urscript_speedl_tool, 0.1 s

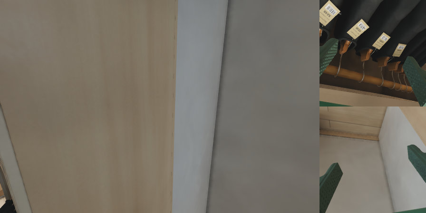R 281 518 72, 6 93 37, -99 0 17, 104. L -463 457 152, 14 74 65, -98 0 21, 104. Base. Head 10 14. Camera 1898, 0 25 97, 100 0 0

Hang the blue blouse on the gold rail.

speedl(in_tool([0.000, 0.000, 0.000, 0.00, 0.00, 0.00]), a=5) # right
rq_move(0) # right
speedl(in_tool([0.000, 0.000, 0.000, 0.00, 0.00, 0.00]), a=5) # left
rq_move(1) # left
set_base([-0.009, -0.169, -0.04])
set_head([0.00, 0.00])
